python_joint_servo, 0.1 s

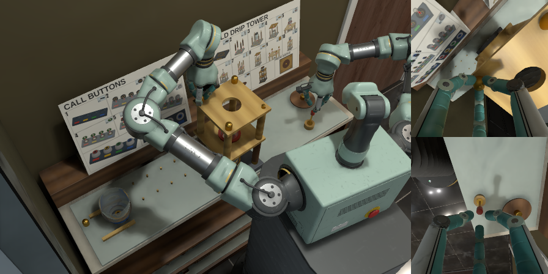R joints 103 50 -111 117 -115 91 -109, 433 -248 138, 0 0 -100, 84 -54 0, 25, tips 0 -21 146, 18 10 147, -18 10 146. L joints 112 40 -85 102 -122 135 -78, 459 206 353, 2 4 -100, -5 -100 -4, 15, tips 0 14 144, 13 -8 144, -14 -9 145. Torso joints 331. Base. Camera -392 571 1345, 56 -25 -79, -41 -91 0
right.servo_j([1.798, 0.877, -1.945, 2.049, -2.000, 1.586, -1.903])
right.gripper.move(0.025)
right.move_thumb(0.000, -0.021, 0.146)
right.move_index(0.018, 0.010, 0.147)
right.move_middle(-0.018, 0.010, 0.146)
left.servo_j([1.955, 0.699, -1.480, 1.786, -2.125, 2.359, -1.362])
left.gripper.move(0.015)
left.move_thumb(0.000, 0.014, 0.144)
left.move_index(0.013, -0.008, 0.144)
left.move_middle(-0.014, -0.009, 0.145)
torso.move(0.331)
base.move(0.000, 0.000, 0.000)

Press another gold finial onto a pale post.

right.servo_j([1.800, 0.878, -1.945, 2.051, -2.000, 1.587, -1.902])
right.move_thumb(0.000, -0.021, 0.147)
right.move_index(0.017, 0.010, 0.146)
right.move_middle(-0.018, 0.011, 0.147)
left.servo_j([1.971, 0.690, -1.488, 1.774, -2.117, 2.371, -1.372])
left.gripper.move(0.019)
left.move_thumb(0.000, -0.011, 0.128)
left.move_index(-0.018, 0.010, 0.119)
left.move_middle(0.019, 0.011, 0.118)
